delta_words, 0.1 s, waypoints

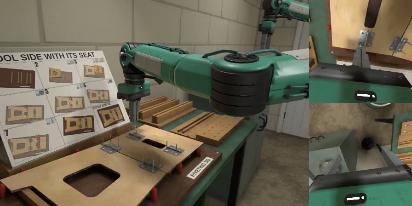R 580 18 1205, 0 100 0, -59 0 -81, 110. L -59 256 704, 0 100 0, -59 0 -80, 1. Base. Camera 338, 1 27 96, 100 -4 0

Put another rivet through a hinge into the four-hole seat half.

R right 0 tipaway 0 L down 7 near 1 tipaway 0 open 4 B500500500
